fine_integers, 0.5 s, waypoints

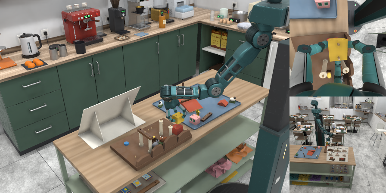R 373 268 150, -19 -30 -93, -83 56 -1, 52, tips 0 -35 152, 30 17 152, -29 17 152. Base. Camera -636 1324 1111, 68 -54 -49, -64 -77 -4
37321,26830,14977,13165,-24859,2562,5195,0,-3541,15205,2959,1708,15198,-2880,1663,15191,0,0,0

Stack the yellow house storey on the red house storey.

37648,26928,12856,13900,-24407,2740,3701,0,-2583,14929,2163,711,14804,-2291,1269,14998,2,-1,1
